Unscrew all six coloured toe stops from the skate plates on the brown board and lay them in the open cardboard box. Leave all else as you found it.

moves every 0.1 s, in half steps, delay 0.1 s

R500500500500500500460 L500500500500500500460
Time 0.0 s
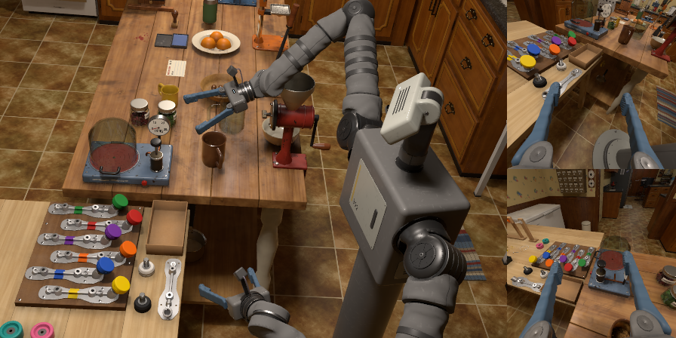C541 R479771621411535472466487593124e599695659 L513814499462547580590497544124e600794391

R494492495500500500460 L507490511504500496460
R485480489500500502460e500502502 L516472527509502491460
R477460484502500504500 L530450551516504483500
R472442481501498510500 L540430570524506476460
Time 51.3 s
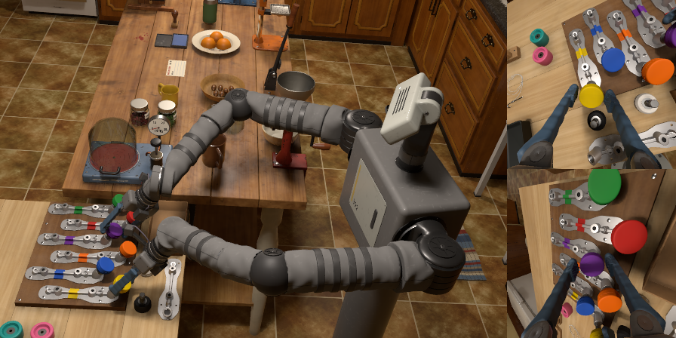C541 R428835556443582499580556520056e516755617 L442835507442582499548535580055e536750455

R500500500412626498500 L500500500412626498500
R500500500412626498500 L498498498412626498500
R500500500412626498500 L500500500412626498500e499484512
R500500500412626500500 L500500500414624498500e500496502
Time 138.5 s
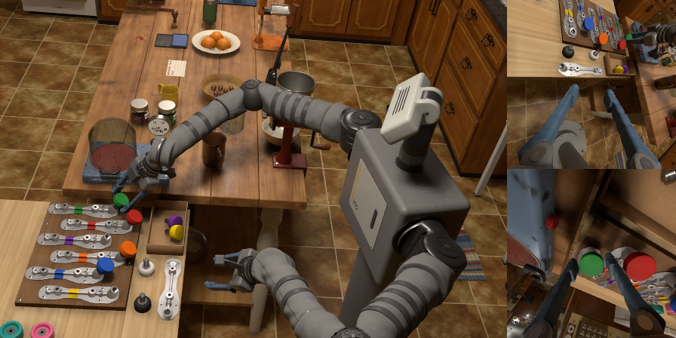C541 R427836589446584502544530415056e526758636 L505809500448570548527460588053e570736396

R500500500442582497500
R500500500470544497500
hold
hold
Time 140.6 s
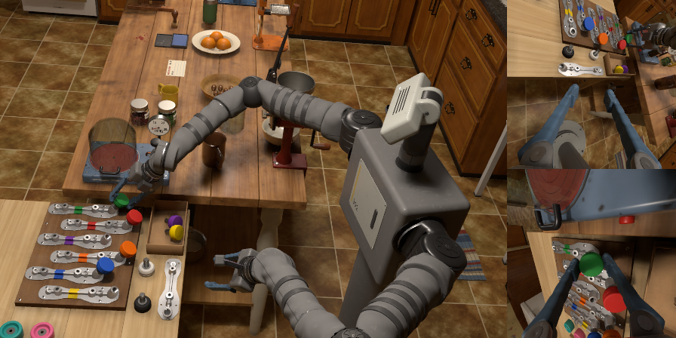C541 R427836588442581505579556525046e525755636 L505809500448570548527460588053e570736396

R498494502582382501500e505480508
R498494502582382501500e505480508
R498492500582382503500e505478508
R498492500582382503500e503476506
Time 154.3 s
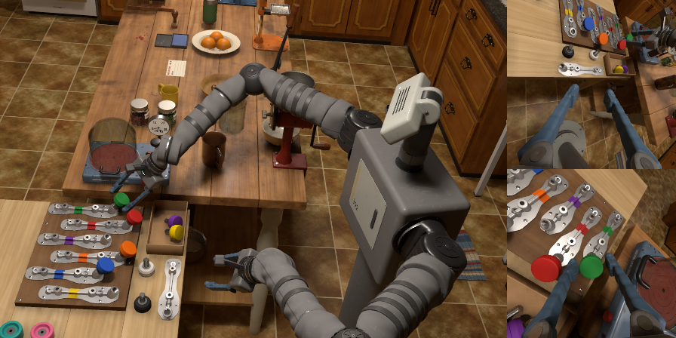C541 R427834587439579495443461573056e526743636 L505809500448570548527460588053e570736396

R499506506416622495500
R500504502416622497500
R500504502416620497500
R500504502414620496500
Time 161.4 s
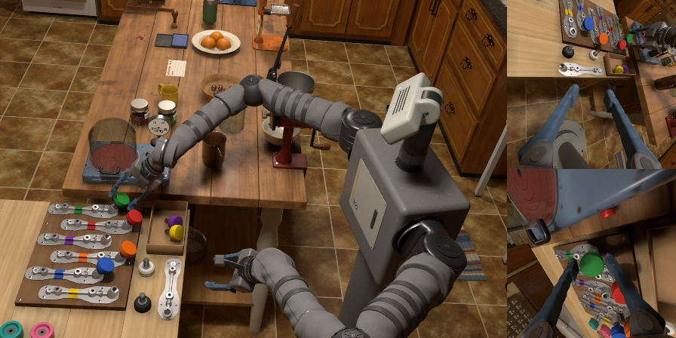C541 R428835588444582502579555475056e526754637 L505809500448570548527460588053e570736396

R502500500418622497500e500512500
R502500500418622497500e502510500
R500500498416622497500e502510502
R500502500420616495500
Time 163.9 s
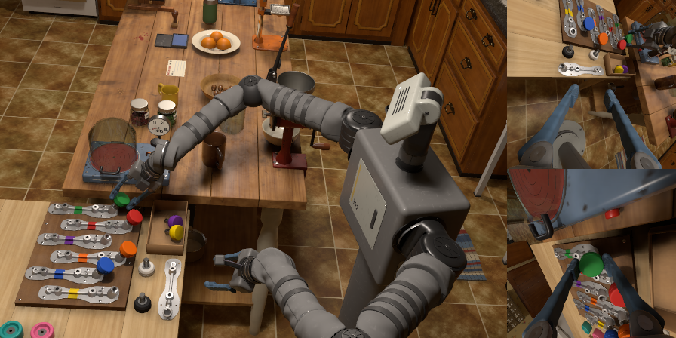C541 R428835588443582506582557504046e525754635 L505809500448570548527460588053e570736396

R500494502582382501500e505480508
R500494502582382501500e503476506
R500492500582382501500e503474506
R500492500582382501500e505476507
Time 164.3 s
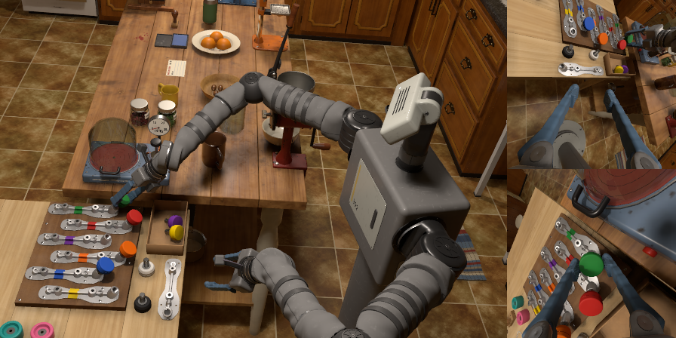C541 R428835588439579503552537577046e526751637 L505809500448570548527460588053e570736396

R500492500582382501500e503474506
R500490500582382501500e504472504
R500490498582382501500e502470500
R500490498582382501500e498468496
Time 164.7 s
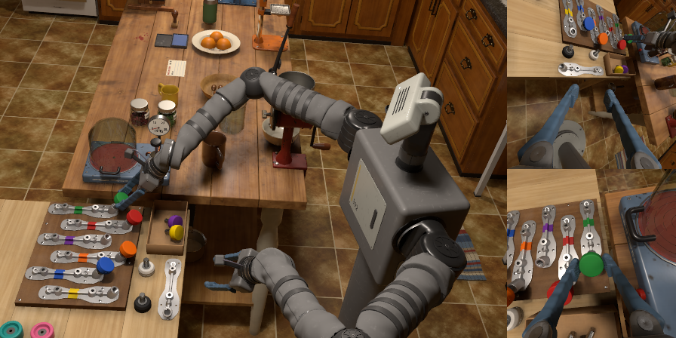C541 R428835589438578498487492599046e526748637 L505809500448570548527460588053e570736396

R500490498582382501500e497466494
R502490498576388503500e497466490
R502490498554420501500e497474492
hold
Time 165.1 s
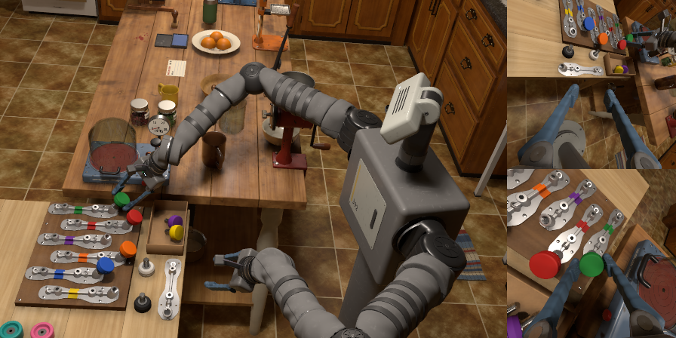C541 R428835589440580494432453557046e526743636 L505809500448570548527460588053e570736396

R502492498510484501500
hold
hold
hold
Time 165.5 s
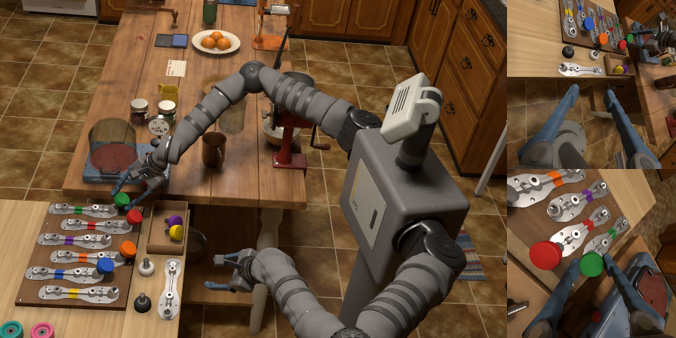C541 R428835589441580494426449545046e526741635 L505809500448570548527460588053e570736396

R502492498498502500510
R502492498492512499500
R500492496470544499500e507522513
R500492498446580499500e509534515
R504502504428608496500
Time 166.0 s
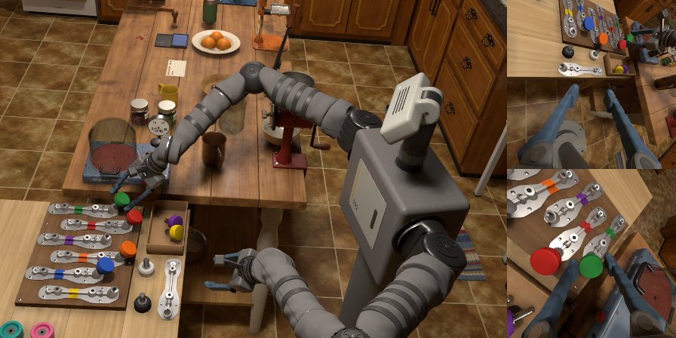C541 R428833588440579494434454559056e526742636 L505809500448570548527460588053e570736396

R501508506418618495500
R502506502416620495500
R500504502416622495500
R500504502416622497500
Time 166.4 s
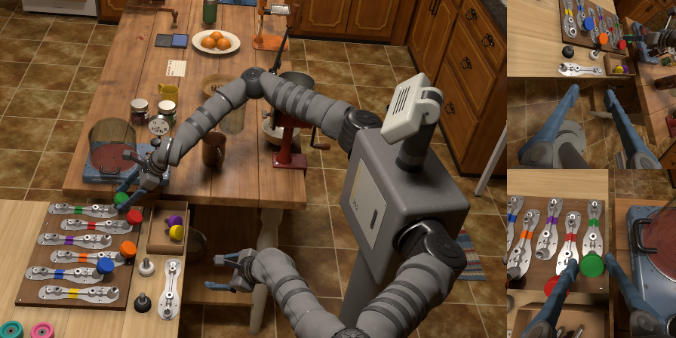C541 R428834588440580498489494599056e527748638 L505809500448570548527460588053e570736396

R500504502416622497500e498516498
R500504502414620498500e498514498
R498502500414620498500
R500502500416620499500
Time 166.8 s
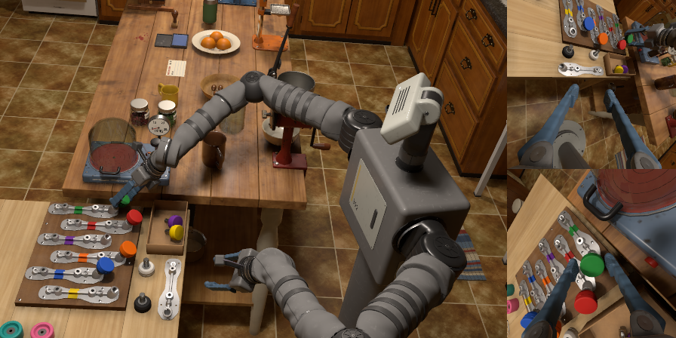C541 R428834588441581501555540573056e526751637 L505809500448570548527460588053e570736396

R500502500416622499500
R500502500416622499500
R502502500416622499500
R502500500418622499500e498510498
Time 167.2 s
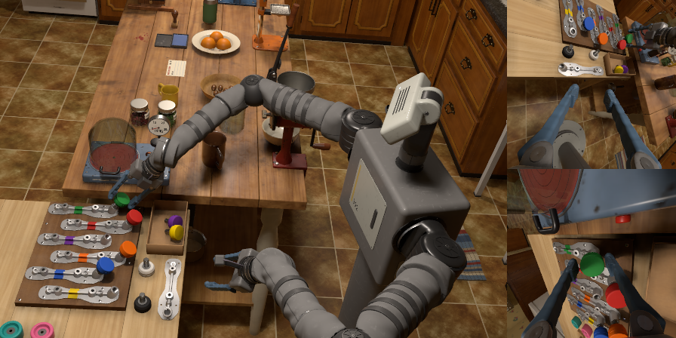C541 R428835588443582502582557496056e527754637 L505809500448570548527460588053e570736396

R500500500418622497500e498506496
R500500500418622497500e498506496
R500502500416622497500e500510498
R502502498416622495500
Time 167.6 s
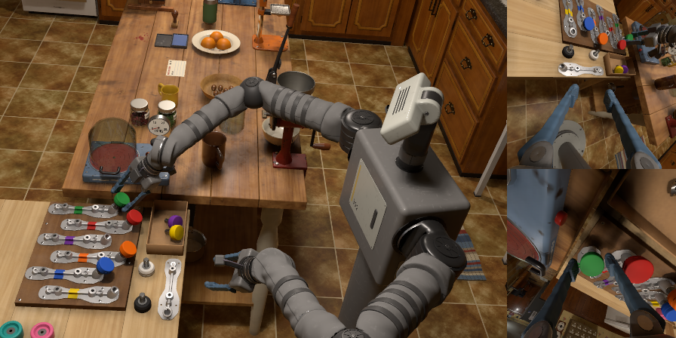C541 R428835589446584502551535421056e526756637 L505809500448570548527460588053e570736396

R500500500420614495500
R500500500444582497500
R500500500470544497500
hold
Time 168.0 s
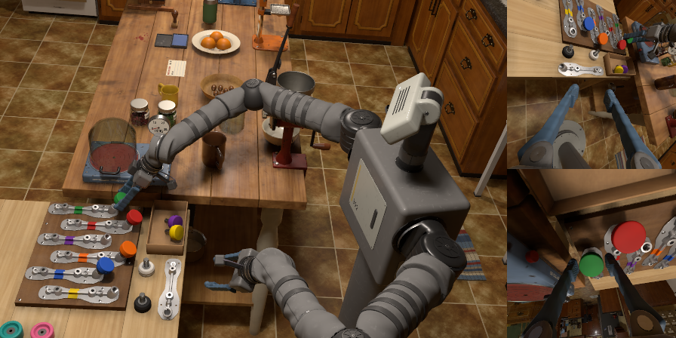C541 R428835588448585499496496400056e527758637 L505809500448570548527460588053e570736396

hold
R500500500
hold
R500500500500498500481
R500500500502498500500
R500500500506490501500
R500500500514482501500
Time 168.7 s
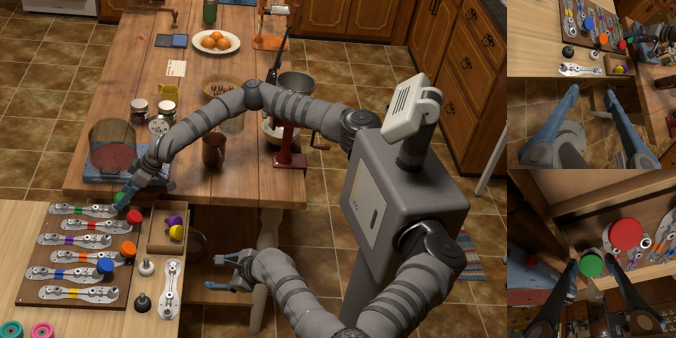C541 R428835588448586499493494400056e527758637 L505809500448570548527460588053e570736396

R500500500530458501500
R500500500552428501500
R500500500568402502500e493486493
R500498502578388501500
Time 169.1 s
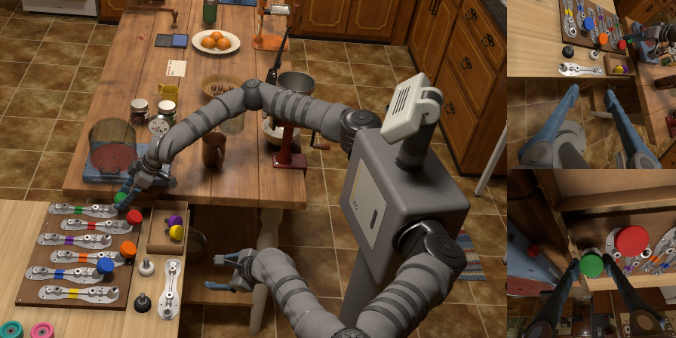C541 R428835588448586500514509401046e527758637 L505809500448570548527460588053e570736396

R500498502582384501500
R500498502582382501500
R500498502582382501500
R500496502582382501500e500484502
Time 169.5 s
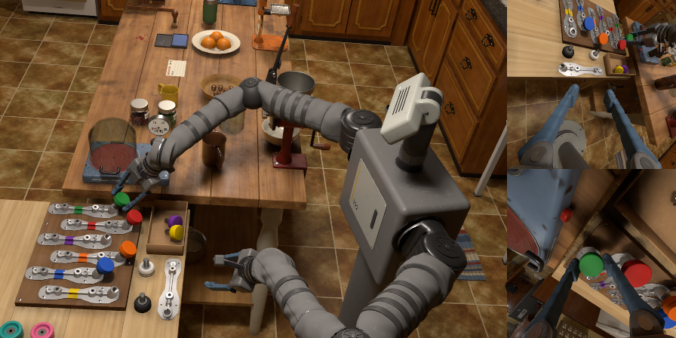C541 R428835588446584505568547444046e526756636 L505809500448570548527460588053e570736396

R500496502582382501500e502482504
R498496502582382501500e503482506
R498494502582382501500e505482508
R500494502582382501500e505482508
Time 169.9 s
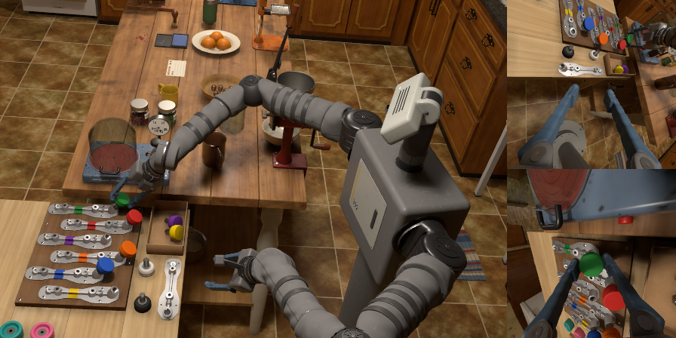C541 R428835588442581505579555525046e526753636 L505809500448570548527460588053e570736396

R500492502582382503500e505480508
R500492500582382503500
R500492500582382503500
R500490500582382503500
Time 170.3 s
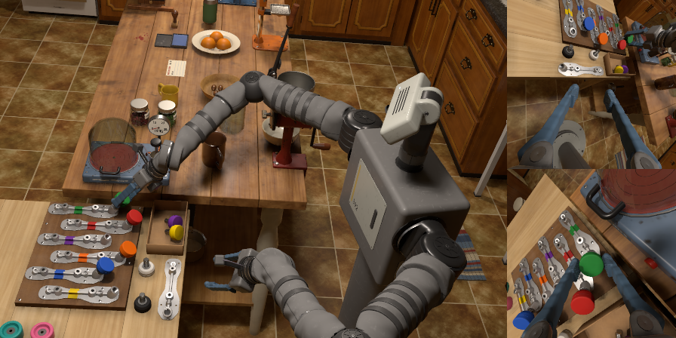C541 R428835588439579502537527589046e526750637 L505809500448570548527460588053e570736396

R500490498582382503500
R500490498582382503500
R500490498580382501500e498466496
R500490498582382501500e497462492
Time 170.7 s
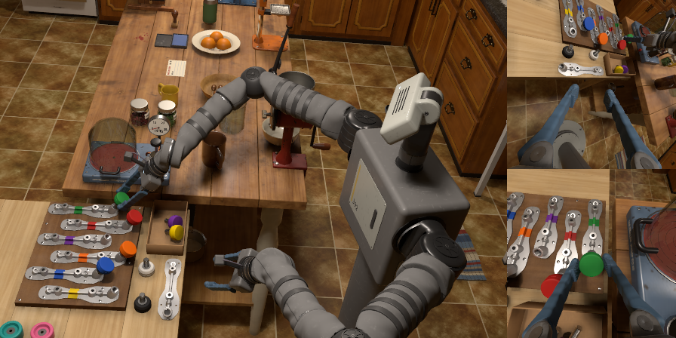C541 R428835589438579497471480593046e527747638 L505809500448570548527460588053e570736396

R500490498566402502500e495468492
R500490498542438502500
hold
hold
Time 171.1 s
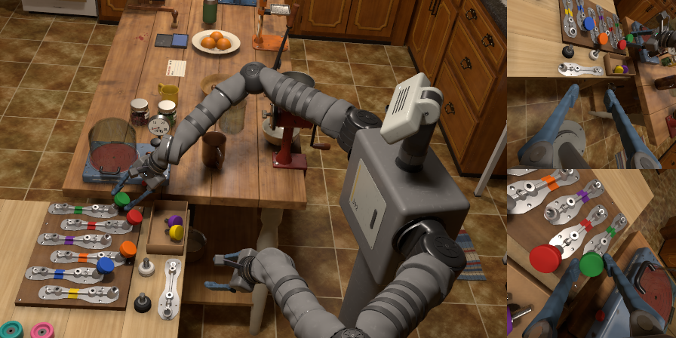C541 R428835589440580494428450549046e526742636 L505809500448570548527460588053e570736396

hold
hold
R500492498498502500510
R500492498492512499500
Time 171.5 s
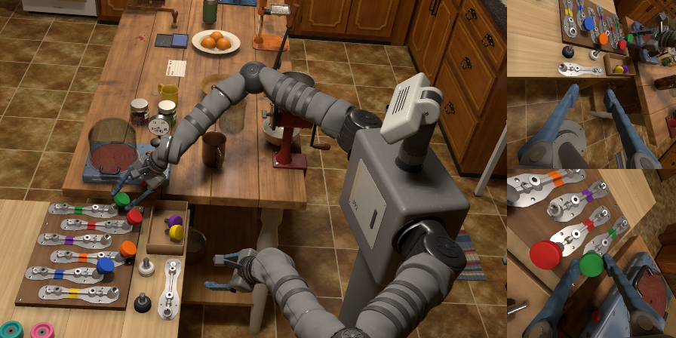C541 R428835589441580494426449544046e526742636 L505809500448570548527460588053e570736396

R500492498468544499500
R500492498444582499500
R504506504426608495500
R502508504420618495500
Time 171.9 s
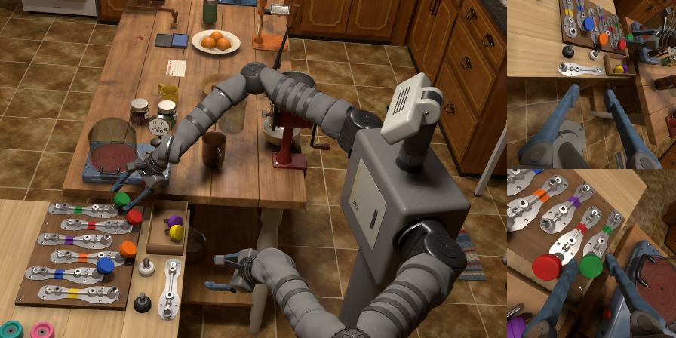C541 R428833588439579495444461573056e526743637 L505809500448570548527460588053e570736396

R502506502416620495500
R502504500416622495500e498518498
R500504500416622497500e496516496
R498502500416620497500e496516496
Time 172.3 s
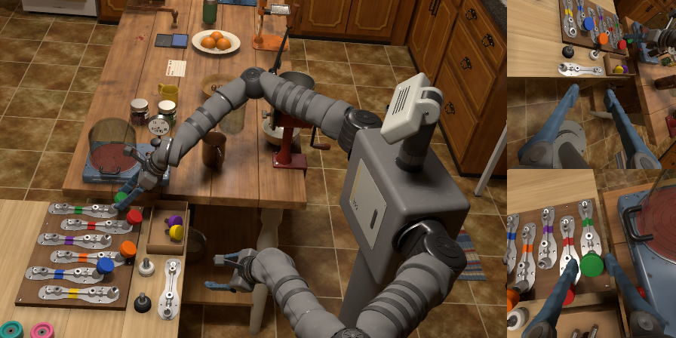C541 R428834589440580499508507599056e527748637 L505809500448570548527460588053e570736396

R500504500416620497500e500518498
R500502502414620498500e500518500
R500502502416622499500
R500502502416622499500
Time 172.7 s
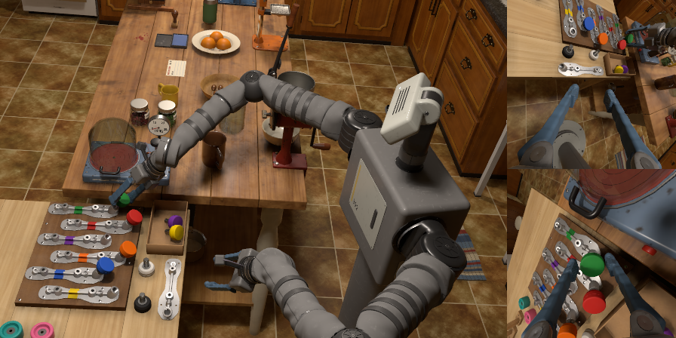C541 R428834588442581501567547557056e526750637 L505809500448570548527460588053e570736396

R500502500416622499500
R500500500416622499500
R500500500418622499500e500512498
R500500500418622499500e498508498
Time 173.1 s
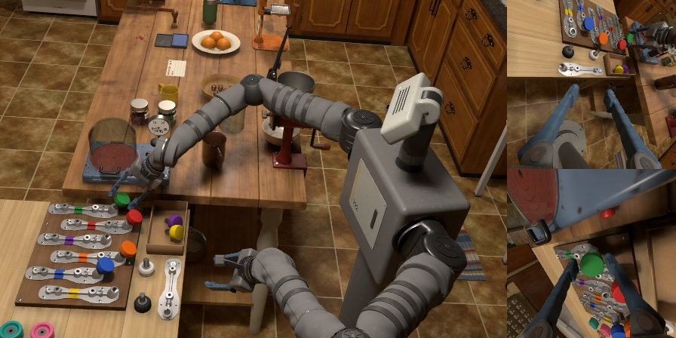C541 R428834589444583502579555474056e526754637 L505809500448570548527460588053e570736396

R500500498418622497500e498508498
R502502500418622497500e500510500
R502502500416622495500e502510502
R500500498420614495500
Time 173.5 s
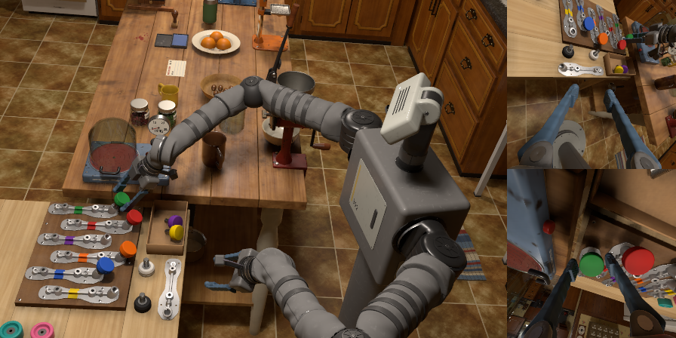C541 R428835589446584501536524410056e526755637 L505809500448570548527460588053e570736396

R500500500442582497500
hold
R500500500490516499500
hold
